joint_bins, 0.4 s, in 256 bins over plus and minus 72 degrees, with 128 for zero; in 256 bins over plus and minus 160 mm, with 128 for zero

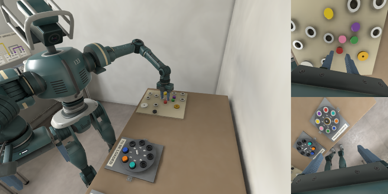R joints 105 52 -89 94 -79 102 -126, 476 -271 1165, 0 0 -100, -18 -98 0, 110. L joints 40 89 -62 102 85 -68 -70, 345 491 917, 0 -1 -100, 99 12 0, 37. Torso joints 474. Base. Camera 866 -233 1542, -58 59 -56, 75 66 -9

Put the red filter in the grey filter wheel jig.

128 128 128 128 128 128 128 255 127 127 127 126 127 130 127 85 128 128 128 128
